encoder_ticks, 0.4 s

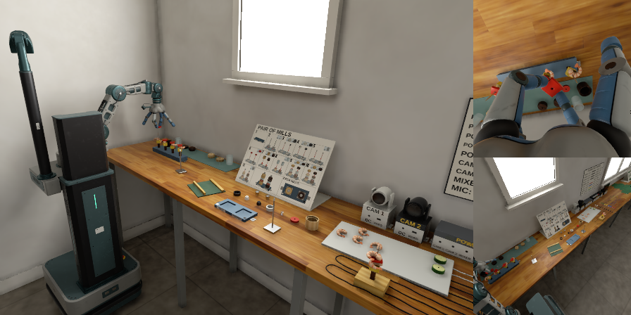R joints 91 -3 27 68 2 85 -31, 65 -604 1065, 0 0 -100, 51 -86 -1, 28, tips 0 -24 156, 111 0 148, 0 23 157, -117 0 145. Torso joints 586. Base. Camera -1755 557 1558, 64 -70 -33, -73 -68 2
3083,2019,2353,2821,2073,3020,1690,28,0,-24,156,111,0,148,0,23,157,-117,0,145,586,0,0,2048

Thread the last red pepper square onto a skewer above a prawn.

3054,2010,2445,2715,2071,3033,1687,13,0,-23,156,111,0,148,0,21,155,-116,0,144,586,0,0,2048
